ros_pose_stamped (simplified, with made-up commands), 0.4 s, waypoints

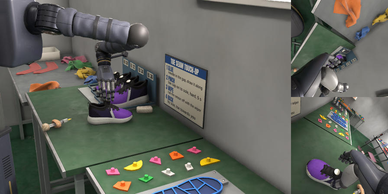R 282 -342 990, 0 0 -100, -80 -60 0, 73, tips 15 3 125, 21 91 126, 4 91 125, -13 91 121, -26 89 109. L 449 272 1104, 62 -71 33, -14 31 94, 72, tips 15 -4 124, 21 -91 126, 5 -90 125, -12 -90 122, -28 -93 108. Base. Camera -953 -1095 1504, 85 40 -34, 42 -91 0
right_pose: {position: {x: 0.2818, y: -0.3418, z: 0.9903}, orientation: {x: -0.896, y: 0.445, z: -0.002, w: 0.001}}
right_gripper: {position: 0.0725}
right_thumb: {thumb_x: 0.0148, thumb_y: 0.0032, thumb_z: 0.1247}
right_index: {index_x: 0.0211, index_y: 0.0908, index_z: 0.1256}
right_middle: {middle_x: 0.0037, middle_y: 0.0907, middle_z: 0.1254}
right_ring: {ring_x: -0.0127, ring_y: 0.0915, ring_z: 0.1212}
right_little: {little_x: -0.0264, little_y: 0.0892, little_z: 0.1090}
left_pose: {position: {x: 0.4489, y: 0.2724, z: 1.1041}, orientation: {x: 0.533, y: 0.228, z: 0.247, w: 0.776}}
left_gripper: {position: 0.0719}
left_thumb: {thumb_x: 0.0151, thumb_y: -0.0035, thumb_z: 0.1243}
left_index: {index_x: 0.0208, index_y: -0.0906, index_z: 0.1256}
left_middle: {middle_x: 0.0045, middle_y: -0.0903, middle_z: 0.1247}
left_ring: {ring_x: -0.0120, ring_y: -0.0904, ring_z: 0.1219}
left_little: {little_x: -0.0280, little_y: -0.0929, little_z: 0.1079}
base: {forward: 0.0000, left: 0.0000, turn_left: 0.000}

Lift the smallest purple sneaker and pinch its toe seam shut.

right_pose: {position: {x: 0.2821, y: -0.3415, z: 0.9000}, orientation: {x: -0.895, y: 0.445, z: -0.002, w: 0.001}}
right_thumb: {thumb_x: 0.0150, thumb_y: 0.0028, thumb_z: 0.1249}
right_index: {index_x: 0.0211, index_y: 0.0904, index_z: 0.1258}
right_middle: {middle_x: 0.0037, middle_y: 0.0907, middle_z: 0.1247}
right_ring: {ring_x: -0.0128, ring_y: 0.0913, ring_z: 0.1212}
right_little: {little_x: -0.0273, little_y: 0.0926, little_z: 0.1076}
left_pose: {position: {x: 0.4490, y: 0.2724, z: 1.1041}, orientation: {x: 0.533, y: 0.228, z: 0.248, w: 0.777}}
left_gripper: {position: 0.0725}
left_thumb: {thumb_x: 0.0153, thumb_y: -0.0029, thumb_z: 0.1245}
left_index: {index_x: 0.0209, index_y: -0.0910, index_z: 0.1259}
left_ring: {ring_x: -0.0120, ring_y: -0.0906, ring_z: 0.1219}
left_little: {little_x: -0.0280, little_y: -0.0930, little_z: 0.1080}
base: {forward: 0.0001, left: 0.0000, turn_left: 0.000}
